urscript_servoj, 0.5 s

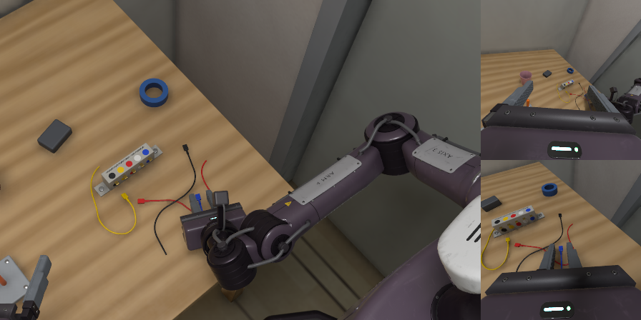R joints 51 11 -93 101 0 -107 -73, 464 38 835, 75 -29 -60, -36 -93 0, 22. L joints -31 63 59 111 -66 29 -105, 466 384 1090, 67 -65 -37, -61 -76 23, 110. Torso joints 677. Camera 144 334 1919, 28 -34 -90, -61 -78 10
servoj([0.8932, 0.1931, -1.6272, 1.7588, -0.0013, -1.8620, -1.2819]) # right
rq_move(204) # right
servoj([-0.5324, 1.0981, 1.0319, 1.9410, -1.1481, 0.5135, -1.8394]) # left
rq_move(0) # left
set_torso([0.677])

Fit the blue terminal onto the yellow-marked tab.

servoj([0.8895, 0.1882, -1.6500, 1.7205, -0.0016, -1.8293, -1.2588]) # right
rq_move(218) # right
